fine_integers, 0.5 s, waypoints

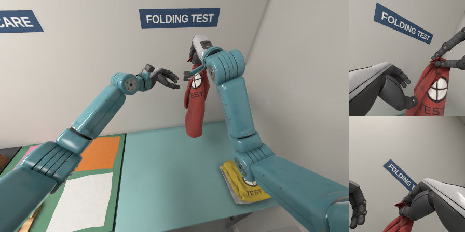R 610 -178 599, 77 0 -64, 64 -1 77, 0, tips 13 34 125, 21 48 125, 3 51 127. L 607 -113 500, -1 -88 -47, -99 7 -12, 36, tips 15 -21 124, 21 -73 125, 4 -73 125. Base. Head -10 42. Camera 103 -15 772, 73 -13 -67, -18 -98 0
60979,-17786,59909,17102,16939,7931,38,1315,3410,12481,2134,4840,12505,310,5055,12737,60719,-11261,50024,14609,-16937,10056,3648,1530,-2111,12421,2084,-7257,12521,380,-7261,12536,0,0,0,-1761,7331

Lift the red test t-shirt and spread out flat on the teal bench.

60971,-17792,59927,17096,16938,7928,0,2067,7591,10247,1791,2275,10985,507,3311,11645,61611,-16025,48825,14570,-16867,10113,4643,1530,-1611,12421,2084,-7757,12521,380,-7761,12536,1,2,0,-1758,7335
